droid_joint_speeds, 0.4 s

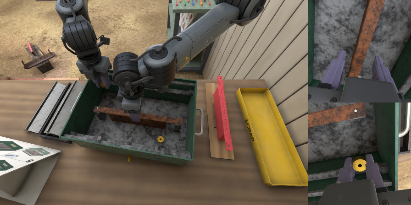R joints -36 9 -7 117 -17 -81 32, 209 -210 169, 0 0 -100, -8 -100 0, 24. L joints 6 -2 -47 79 -32 -84 -11, 307 -65 150, 0 0 -100, -100 1 0, 50. Torso joints 764. Base. Camera 558 24 640, -51 -6 -86, -9 100 -1

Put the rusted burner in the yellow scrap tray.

[0.00, 0.00, 0.00, 0.00, 0.00, 0.00, 0.00, 1.00, 0.02, 0.00, -0.03, -0.01, -0.06, 0.01, -0.06, 0.47, 0.000, 0.000, 0.000, 0.000]
